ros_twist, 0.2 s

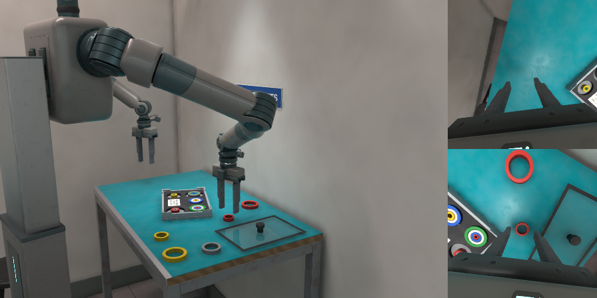R 539 -182 52, 1 0 -100, 7 -100 0, 64. L 542 421 129, 0 0 -100, 26 -97 0, 64. Camera -435 -1243 612, 65 73 -22, 74 -67 -1

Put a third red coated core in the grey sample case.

right_twist: {linear: {x: -0.002, y: 0.002, z: -0.017}, angular: {x: 0.00, y: 0.00, z: 0.00}}
right_gripper: {position: 0.064}
left_twist: {linear: {x: 0.000, y: 0.000, z: 0.000}, angular: {x: 0.00, y: 0.00, z: 0.00}}
left_gripper: {position: 0.064}
